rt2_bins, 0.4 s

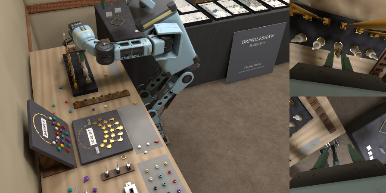R 345 -313 297, 1 0 -100, -18 -98 0, 61. L 532 38 116, -1 0 -100, 16 -99 0, 22. Base. Camera 432 1420 1033, -16 -71 -68, -98 21 2

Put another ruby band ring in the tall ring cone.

0 128 128 128 128 128 128 113 128 128 131 128 127 128 171 128 128 128
